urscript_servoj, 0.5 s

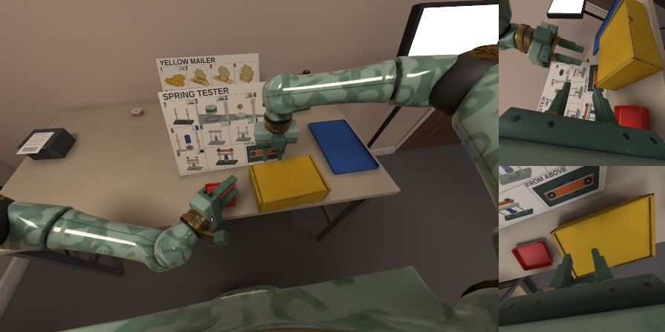R joints 100 30 -107 97 117 -89 95, 480 -135 160, 0 -1 -100, -5 -100 1, 35. L joints 70 34 -122 123 -33 -71 46, 396 -3 154, 71 -70 -10, -13 2 -99, 40. Torso joints 358. Base. Head -9 53. Camera 133 -11 586, 60 -9 -80, -15 -99 0
servoj([1.7367, 0.5305, -1.8728, 1.6973, 2.0456, -1.5523, 1.6588]) # right
rq_move(174) # right
servoj([1.2240, 0.5972, -2.1298, 2.1468, -0.5791, -1.2388, 0.8087]) # left
rq_move(162) # left
set_torso([0.358])
set_base([0.000, 0.000, 0.0000])
set_head([-0.1498, 0.9210])

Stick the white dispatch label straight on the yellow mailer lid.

servoj([1.7373, 0.5332, -1.8724, 1.6976, 2.0466, -1.5529, 1.6566]) # right
servoj([1.2241, 0.5955, -2.1293, 2.1462, -0.5773, -1.2388, 0.8075]) # left
set_base([0.006, 0.137, -0.0682])
